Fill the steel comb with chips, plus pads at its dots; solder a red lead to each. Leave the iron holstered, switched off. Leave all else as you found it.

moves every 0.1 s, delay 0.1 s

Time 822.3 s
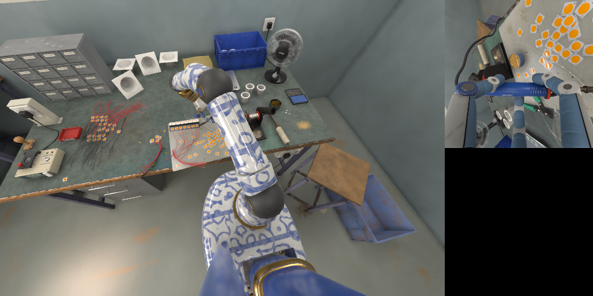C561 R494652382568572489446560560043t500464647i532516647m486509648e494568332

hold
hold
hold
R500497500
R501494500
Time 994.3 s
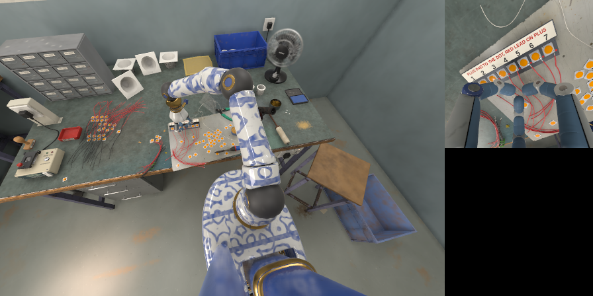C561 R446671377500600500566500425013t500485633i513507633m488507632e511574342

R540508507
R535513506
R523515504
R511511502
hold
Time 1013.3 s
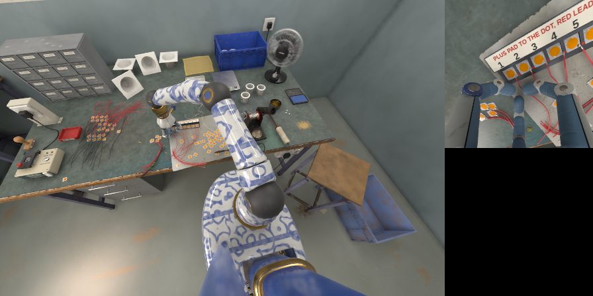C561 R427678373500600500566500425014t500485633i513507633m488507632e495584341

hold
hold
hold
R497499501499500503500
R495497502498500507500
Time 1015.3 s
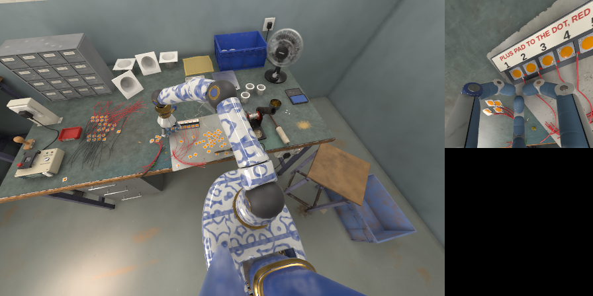C561 R425678374491600498566505425014t500485633i513508632m488507632e498584342

hold
hold
hold
hold
hold
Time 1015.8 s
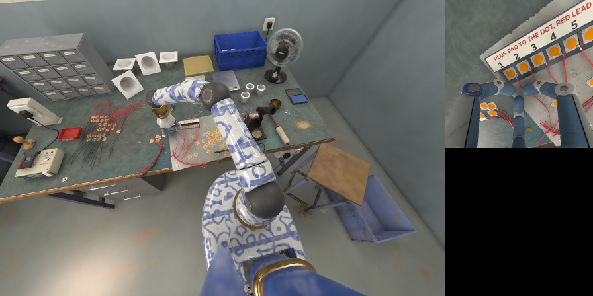C561 R427677373500600500566500425014t500485633i513508632m488507632e494584340

hold
R510499503499500504500
R521499506499500508500
R527499508498500510500e541490512
R524500507498500509500e538494510
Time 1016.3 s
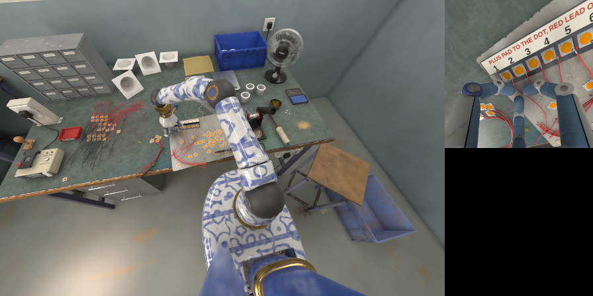C561 R431677375495600499566503425014t500485633i513508632m488507632e500582342

R515502504e524500507
R506503502499500502500e509502503
R501504500
R500505500
hold
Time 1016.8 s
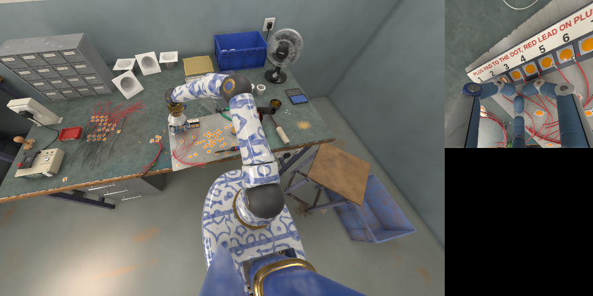C561 R437678376487599497566507425014t500485633i513508632m488507632e510581345

R499501499
hold
R499499500
R500497500
R500496500500500499500i500499500
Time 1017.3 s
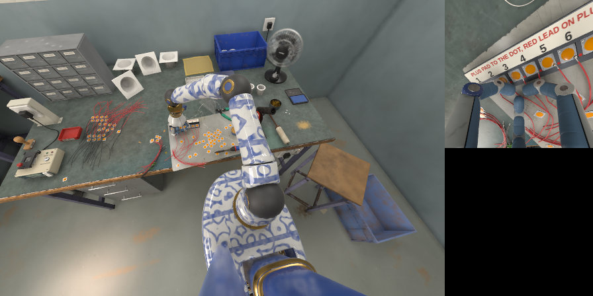C561 R437679376487599497566507425014t500485633i513508632m488507632e510581345

R503496499502500493500
R506497498503500487500
R504498497503500489500
R502499499
Ri500501500
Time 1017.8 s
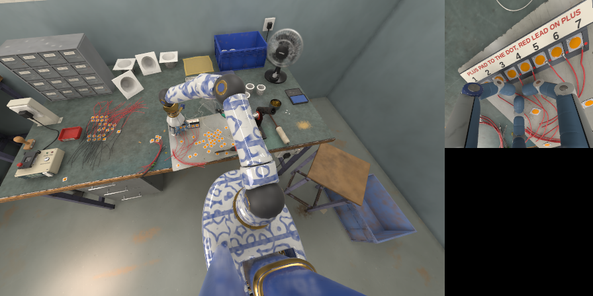C561 R439678376499600500566501425014t500485633i513507632m488507632e505579343

hold
hold
hold
hold
R509498502
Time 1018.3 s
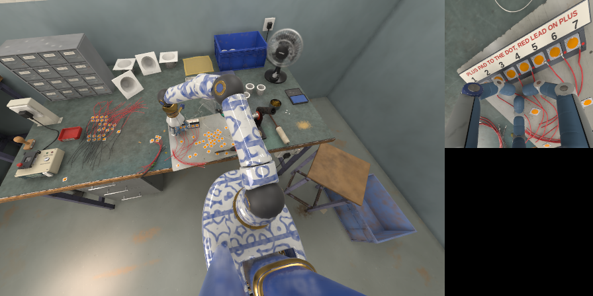C561 R439678376500600501566500425014t500485633i513508632m488507632e504579342

R518497503
R522499504
R520502504
R513502503499500499500
hold
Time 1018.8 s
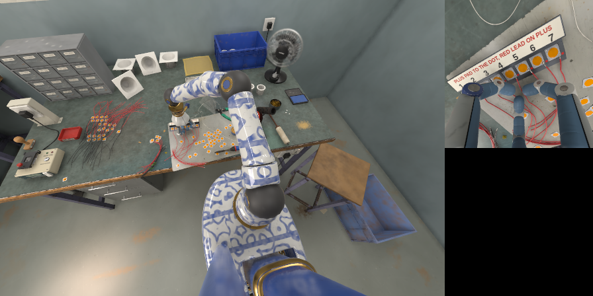C561 R446678377500600501566501425014t500485633i513508632m488507632e510577343

hold
hold
hold
hold
hold
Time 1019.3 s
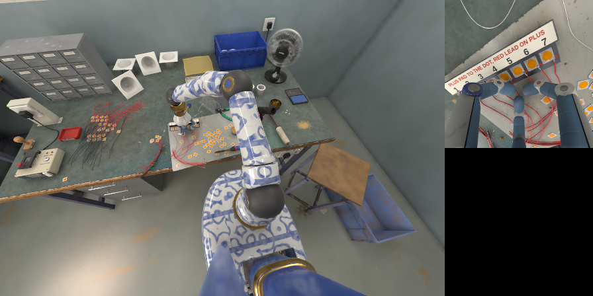C561 R448678377501600500566499425014t500485633i513508632m488507632e510577343

R496498500500500504500
R491497501499500508500
R489498501498500510500
R489501501498500509500
R493503501499500506500
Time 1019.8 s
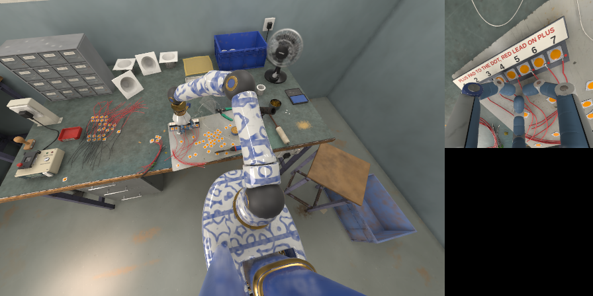C561 R444677377492600498566504425014t500485633i513508632m488507632e513577344

R497504500
R500504500
R501504500
R500502500
R499501499
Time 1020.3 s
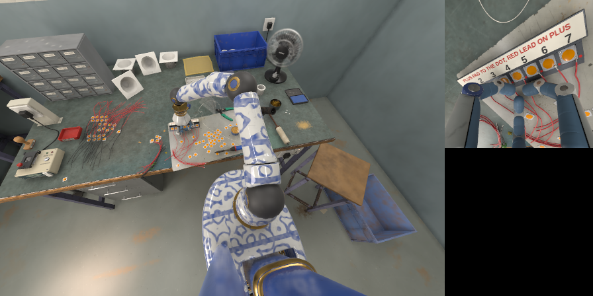C561 R443679378487599498566507425014t500485633i513508632m488507632e514579345

hold
hold
R500497500i500500501
R501495500500500499500
R504495498501500493500
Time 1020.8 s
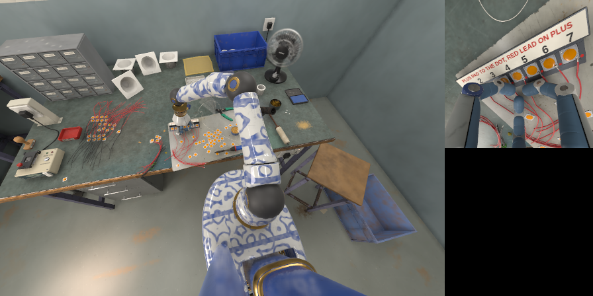C561 R442679377487599498566507425014t500485633i513508632m488507632e514579345

R507497497503500487500
R505499497502500489500
R503499499501500495500
hold
hold
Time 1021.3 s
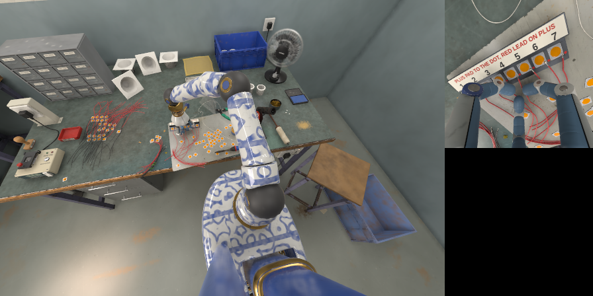C561 R445678377500600500566500425014t500485633i513508633m488507632e509577343

hold
hold
hold
R502490499
R506479498500501500500
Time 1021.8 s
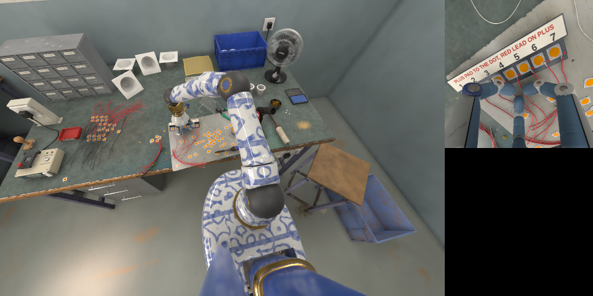C561 R445678377500600500566500425014t500485633i513508633m488507632e508577343

R515469495500504500500
R523466492500510500500
R530468489500520500500
R534474487499528500500
R535480487499533500500
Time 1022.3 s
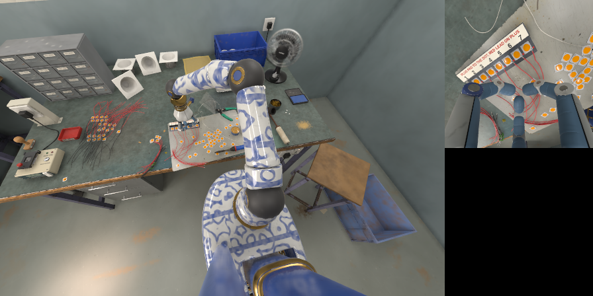C561 R452665374500600501559501419014t500485633i513508633m488507632e517564337

R534485488499533500500
R528489490499528499500
R520493493499521499500
R511497496499512499500
R504499499499505500500
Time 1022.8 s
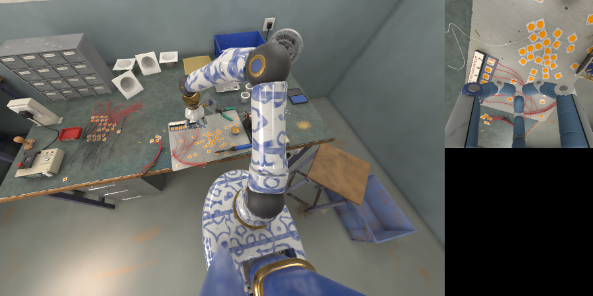C561 R469656368500600501507501400014t500485633i513508633m488507632e525551327

hold
hold
hold
Rt500492507i507504506m493504507
Rt500476514i525514515m475514516
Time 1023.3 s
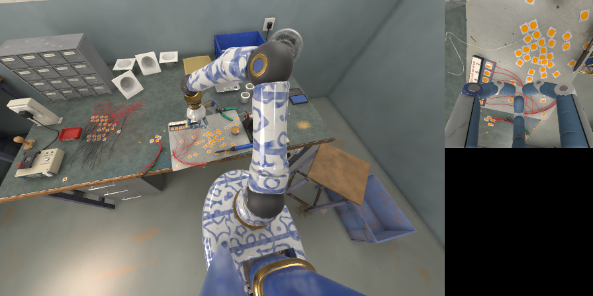C561 R470656368500600500502500400014t500485633i513508633m488507632e525550326

Rt500451515i543525515m456525515
Rt500447507i544525507m455526507
Rt500462500i535520499m465520499
Rt500479497
hold
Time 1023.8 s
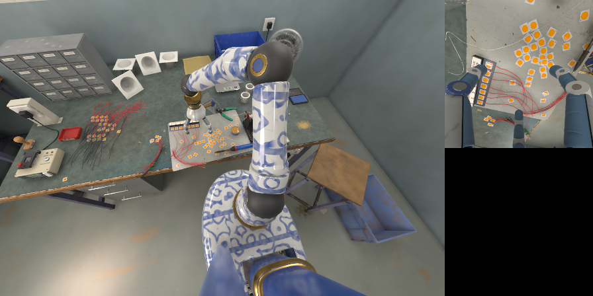C561 R470656368500600500502500400129t500427649i562536649m438536649e525551327

Rm497502499
Rt500501500i500500499m499500499
R507498497500506500500t500514500i495497500m505497500
R516496494500515500500t500513500i491494500m510494500
R528494490500526500500t500510499i491494499m509495499
